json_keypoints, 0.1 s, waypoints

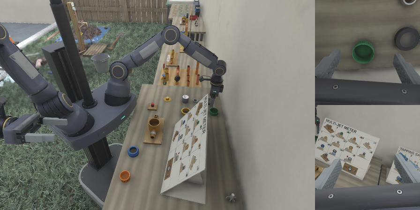R 310 -296 1242, 74 65 -15, 66 -67 34, 92. L 526 484 948, 0 0 -100, -35 94 0, 92. Base. Camera 797 -410 1673, -46 60 -66, 80 61 -1
{"right": {"points": [221.1, -374.5, 1259.7, 273.6, -258.7, 1222.7, 347.0, -333.6, 1260.8]}, "left": {"points": [526.3, 484.7, 1068.0, 506.6, 536.7, 948.0, 545.4, 432.1, 948.1]}, "base": [0.0, 0.0, 0.000]}

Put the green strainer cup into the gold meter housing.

{"right": {"points": [272.3, -357.1, 1222.6, 326.2, -258.7, 1171.3, 370.4, -289.9, 1189.7]}, "left": {"points": [551.2, 484.6, 1019.7, 540.6, 511.2, 899.7, 560.8, 457.7, 899.7]}, "base": [0.2, 0.4, -0.001]}
